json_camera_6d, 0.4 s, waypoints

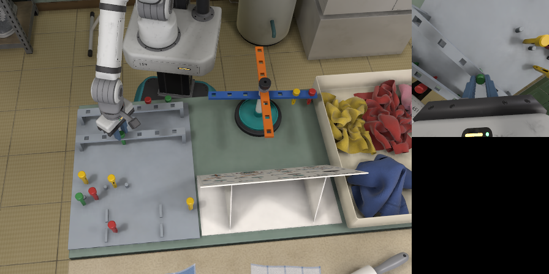R -265 -13 1302, -1 50 87, -57 71 -42, 21. Camera 1208, 1 -50 -87
{"arm": {"position": [-0.265, -0.013, 1.302], "rotation": [0.824, 0.496, -0.275, -0.566, 0.710, -0.419], "gripper": 0.021}}

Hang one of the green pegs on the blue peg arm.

{"arm": {"position": [-0.262, -0.044, 1.251], "rotation": [0.819, 0.502, -0.279, -0.574, 0.705, -0.417], "gripper": 0.000}}
